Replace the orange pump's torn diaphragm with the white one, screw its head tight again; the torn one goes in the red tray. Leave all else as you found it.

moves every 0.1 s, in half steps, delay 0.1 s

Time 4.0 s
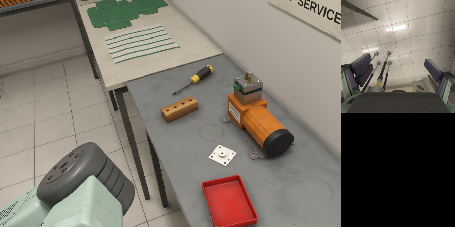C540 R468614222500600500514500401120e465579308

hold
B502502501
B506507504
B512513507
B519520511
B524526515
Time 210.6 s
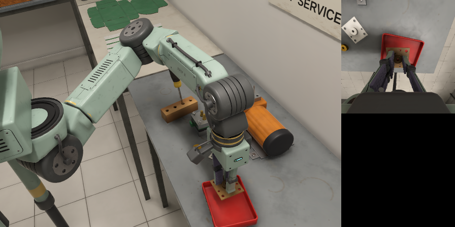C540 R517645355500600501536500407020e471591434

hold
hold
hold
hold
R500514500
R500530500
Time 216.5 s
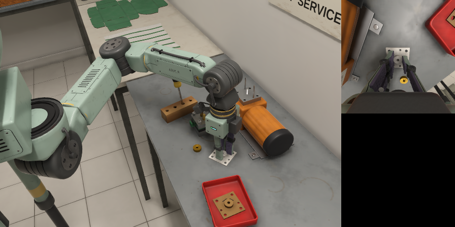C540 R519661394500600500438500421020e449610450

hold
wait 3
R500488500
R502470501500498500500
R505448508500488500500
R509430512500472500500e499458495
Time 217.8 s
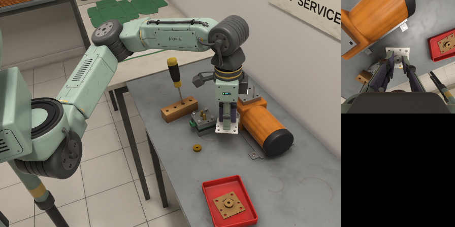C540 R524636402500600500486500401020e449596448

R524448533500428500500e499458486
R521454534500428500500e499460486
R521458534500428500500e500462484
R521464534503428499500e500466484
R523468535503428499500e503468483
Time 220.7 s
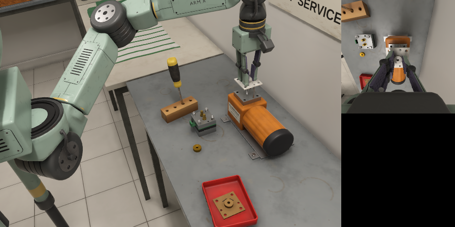C540 R542624430500600500594500534020e454580439

R500512500
R500512500
R500512500
R500512500
R500510500
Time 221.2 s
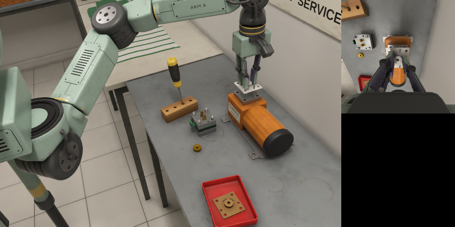C540 R542627430500600500594500534020e454582440

R500510500
R500512500
R500512500
R500512500
R500512500
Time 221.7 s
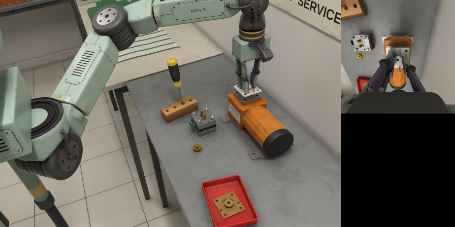C540 R542630430500600500594500534020e454583441

R500512500
R500512500e497500501
R500510500e497500501
R500510500e497500501
R500512500
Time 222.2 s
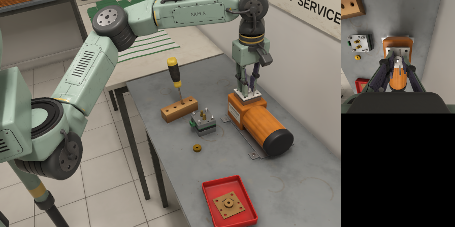C540 R542633430500600500594500534020e453584441

hold
R500500500
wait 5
R500500500500500500510
hold
hold
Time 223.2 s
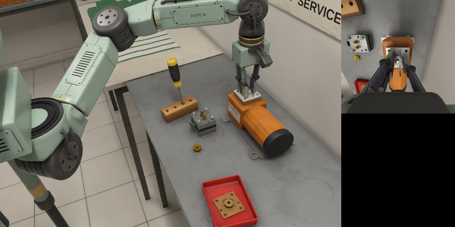C540 R542634430500600500594500534020e453584442

hold
hold
hold
hold
R500488500
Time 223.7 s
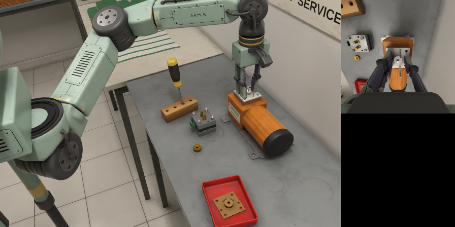C540 R542634430500600500594500534030e453584442

R500472500
R500452500
R498438499500500500508
R492438493
R481448486
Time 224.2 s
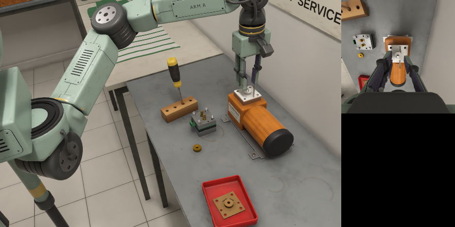C540 R542625430500600500594500534030e454581440

R455466470e469496512
R431488456
R417518447
R415544444
R418564446e436514524
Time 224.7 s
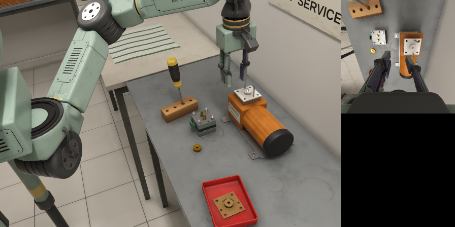C540 R529619421501600500594499534038e444579443

R423576449e443518521
R430582453499502502500e453524520
R435586456e460528520
R445582464e470526515
R455572470
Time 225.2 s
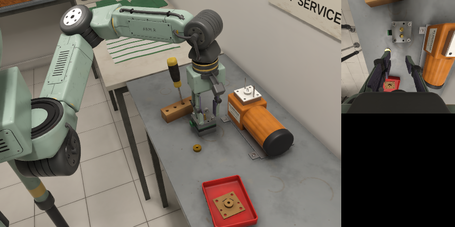C540 R509639407501600501594499533038e429584449

R467556477
R482532487
R492516493
R497506498
hold
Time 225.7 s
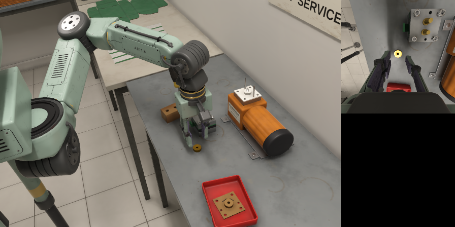C540 R502651402500600500594500533038e426589451

hold
hold
R500514500
R500530500
R500538500
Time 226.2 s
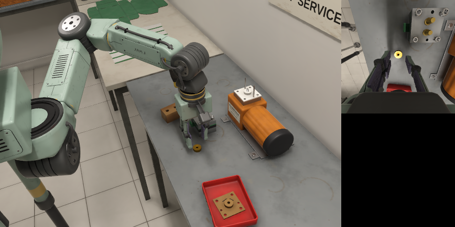C540 R502653402500600500594500533038e426589451

R500538500
R500530500
R500520500
hold
hold
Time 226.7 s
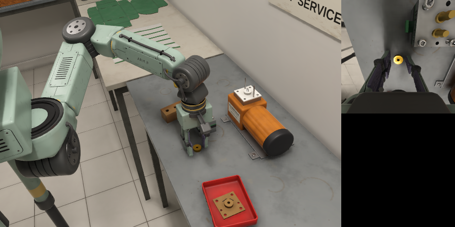C540 R502661402500600500594500533038e427594452

R500500500
R500500500500498500481
hold
hold
hold
hold
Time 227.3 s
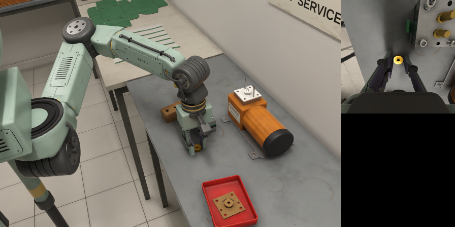C540 R502661402500600500594500534023e427594452

hold
hold
hold
R500488500e497490498
R502472501e496482495
R507446504500498500500e495474492
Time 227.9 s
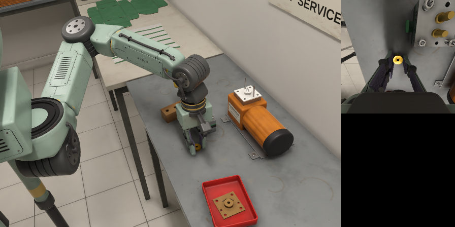C540 R502659402500600500594500534022e426593452

R515424509500494500500e500468488
R528408519499488502500e509462485
R542404528499482502500e519458481
R552408534500478500500e528464482
R559412541500474500500e544488489
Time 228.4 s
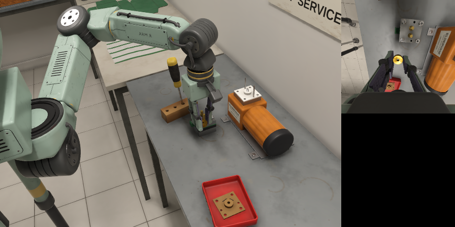C540 R509638407500600499590501543022e428584449

R565422544500472500500e551494489
R571432548502468501500
R580442553503466499500
R585456556503464499500
R581480556503464499500
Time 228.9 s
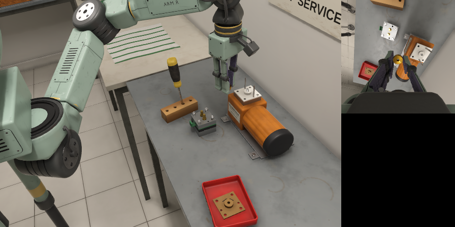C540 R528619420499600499575501566022e442579444

R574500552503468499500
R556522539502476497500e539508486
R533542523502486497500e517512499
R513550510
R503548502500498500500
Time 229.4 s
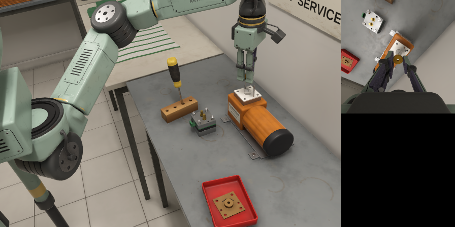C540 R542622430500600499558501581022e454580439

R500538500
R500524500
hold
hold
R500500500
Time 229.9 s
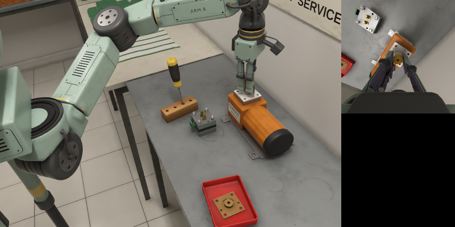C540 R542630430500600499558501581022e454584441

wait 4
R501504498
R501508498
R500512500
R499512502
R500508500
R500500500
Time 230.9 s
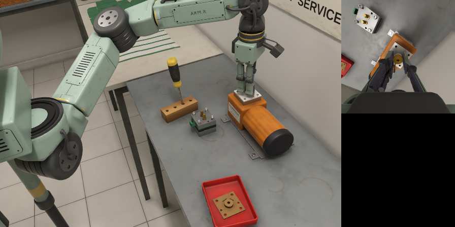C540 R542631430500600499558501581023e454585442

hold
hold
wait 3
R500500500502514501500
R501500498503532499500
R501500498501562498500
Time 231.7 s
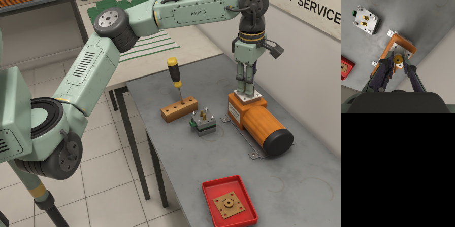C540 R542631430499600500564500577022e454586442

R500500500500588500500e501516505
R500500500500602500500
R500500500500602500500e506520506
R500500500499598502500
R500500500499582502510e503510502
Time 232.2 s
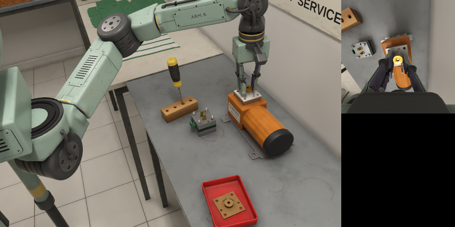C540 R542631430500600501600500506022e455590443

R500500500500538500507
R500500500500490500500
R500500500500442500500
R500500500500410500500e496484495
R500500500500396500500
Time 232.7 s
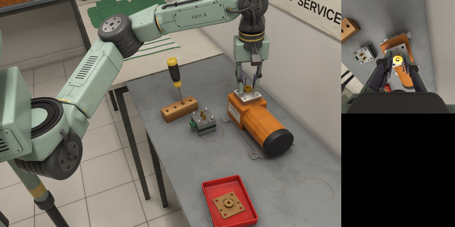C540 R542631429500600500600500507030e455591443

R500500500500396500500e494478494
R500500500500406500500
R500500500501418498489
R500500500501462498500
R500500500500512500500
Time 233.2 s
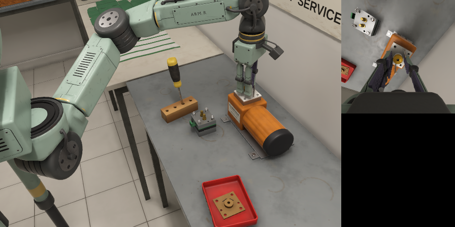C540 R542632429500600501562499578029e454586442

R500500500499558502500e502508501
R500500500499588502500
R500500500500602500500e504516505
R500500500500606500500
R499500502500598500500
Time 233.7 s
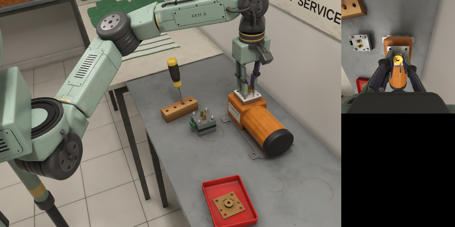C540 R542631429500600501597500524023e455589443

R499500502500580500510e502512504
R499500502500538500507
R502500501500488500500
R500500500500442500500
R500500500500412500500e496482495
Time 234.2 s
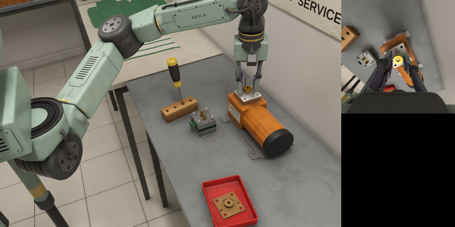C540 R542631430500600500600500490030e455591444

R500500500500396500500
R500500500500396500500e494480494
R500500500500404500500
R500500500501416498489
R500500500501462498500
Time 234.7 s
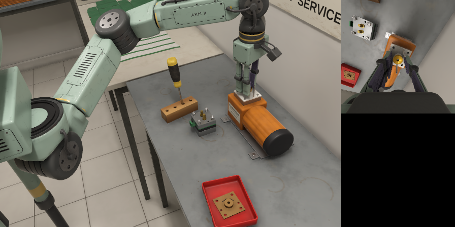C540 R542631430500600501570500572030e454587442

R500500500500512500500e498498499
R500500500499558502500
R500500500500590500500e504516505
R500500500500604500500
R500500500499602502500e504518505
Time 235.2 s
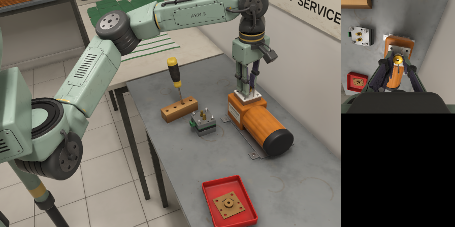C540 R542632430500600501591499541023e455588443

R500500500499594502500
R500500500500582500510
R500500500500538500507
R500500500500490500500e497490498
R500500500500442500500
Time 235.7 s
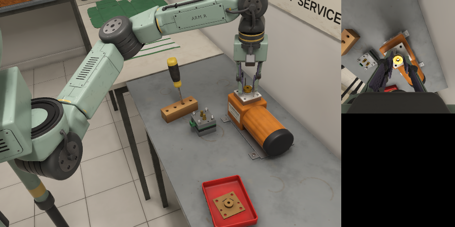C540 R542632430500600501598500482030e456592444

R498500499500410500500
R500500500500396500500e496484495
R500500500498398499500
R500498500498404499500e494480494
R500500500500420500489
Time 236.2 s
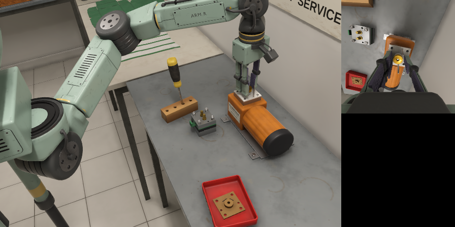C540 R542632429500600500580500560030e455588443

R500500500500464500500
R500500500500510500500
R500500500500558500500
R500500500500588500500e504514505
R500502500500602500500
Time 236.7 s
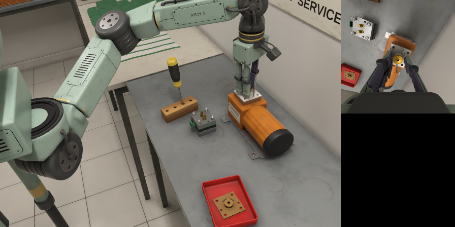C540 R542631430500600500581500558030e454588443

R500500500500602500500e504516505
R500500500502596501500
R500500500500582500507
R502500501500538500500
R502500501500488500500e499494497
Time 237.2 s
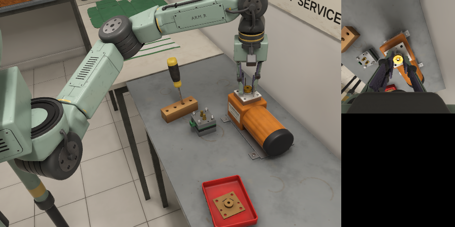C540 R542632429500600500598500480024e455592444

R500500500500442500500
R497500501500412500500e492484498
R499500502500398500500
R500500500500396500500e494478494
R501500498500404500500
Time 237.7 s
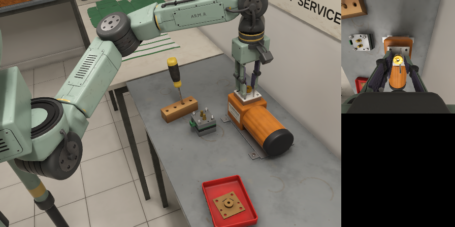C540 R542632430500600500590500544030e455589443

R500500500501418498489
R500500500500462500500
R500500500500512500500
R500500500500558500500e502504501
R500500500500590500500
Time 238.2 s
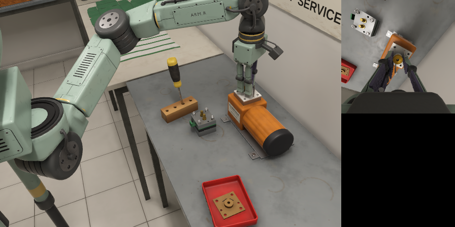C540 R542632430500600500570500571023e454587442

R500500500500602500500
R500500500499602502500e507518504
R500500500499596502500
R500500500500580500510
R500500500500536500507
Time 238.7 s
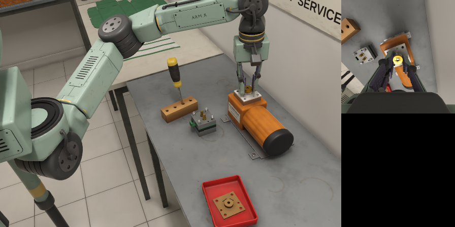C540 R542632429500600500600500490023e455591444

R500500500500490500500
R500500500500442500500e495484497
R500500500500410500500
R500500500500396500500e494478494
R500500500500398500500
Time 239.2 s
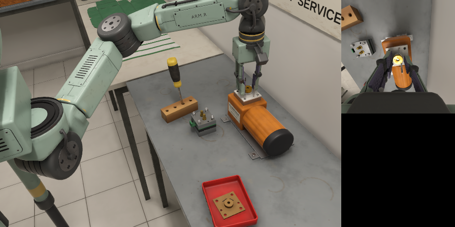C540 R542632430500600500596500527030e455590443

R499500502500406500500
R500500500501416498500e493484496
R500500500500448500500
R500500500500482500500
R500500500
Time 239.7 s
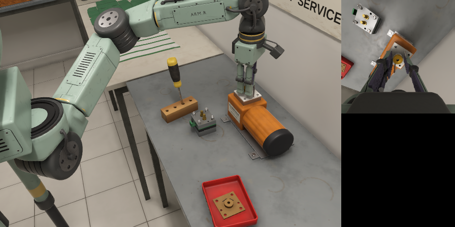C540 R542632430500600500558500581030e454586442

hold
R500500500500502500489
R500500500500514500500
R500500500500530500500
R500500500500562500500e501508503
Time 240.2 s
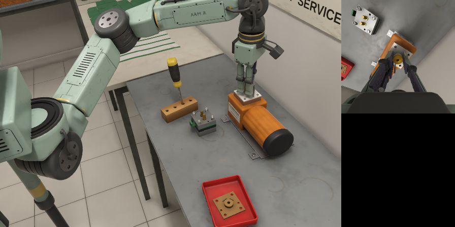C540 R542632430500600500564500577023e454586442

R500500500500588500500
R500500500500602500500
R500500500499604502500e507518504
R500500500499596502500
R500500500500582500510
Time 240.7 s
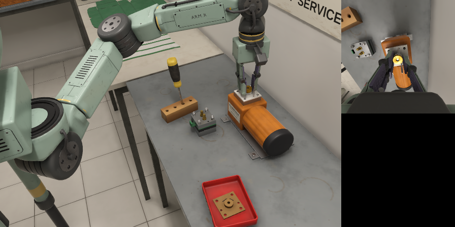C540 R542632430500600500600500506023e455590443

R500500500500538500507
R500500500500488500500
R500500500500442500500e496484495
R500500500500412500500
R497498501500398500500
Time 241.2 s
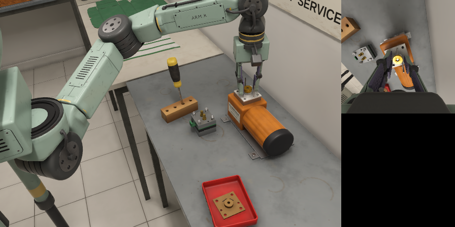C540 R542632430500600500600500508030e455591444

R500500500500398500500e494478494
R500500500500402500500
R500500500500418500489
R500500500500462500500
R500500500500510500500
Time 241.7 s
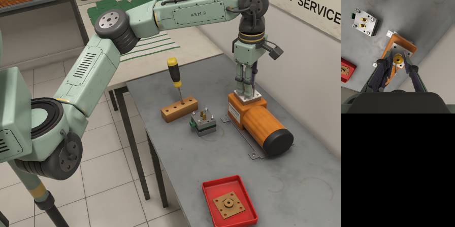C540 R542632430500600500562500578027e454587442

R500500500500558500500e501506503
R500500500500590500500
R500500500500604500500
R501500498500604500500e504518505
R500500500500598500500
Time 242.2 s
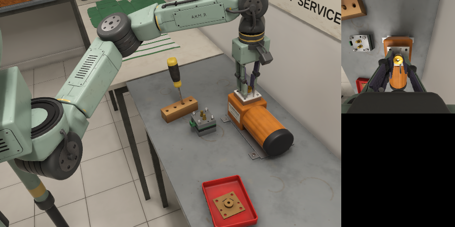C540 R542632430500600500597500524023e455590443

R500500500500582500510
R500500500500538500507
R500500500500488500500e498496499
R500500500500442500500
R500500500500410500500e496480495
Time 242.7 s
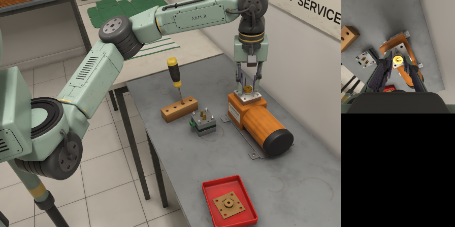C540 R542632430500600501600500490030e456592444

R500500500500396500500
R500498500500396500500e494480494
R500500500498404499500
R500500500501418498489
R500500500500464500500
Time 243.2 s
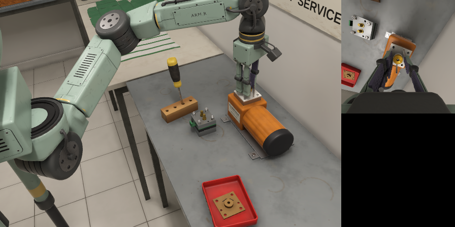C540 R542632430500600500570500572030e455588443

R500500500500512500500e498496499
R500500500500558500500
R500500500500588500500
R500500500500602500500e504518505
R500500500500604500500
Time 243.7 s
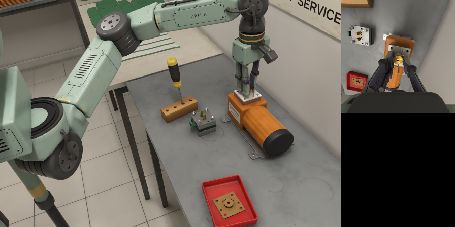C540 R542632430500600500591500542023e455589443

R500500500500596500500
R500500500500582500510e502512504
R500500500500538500507
R500500500500488500500
R500500500500442500500
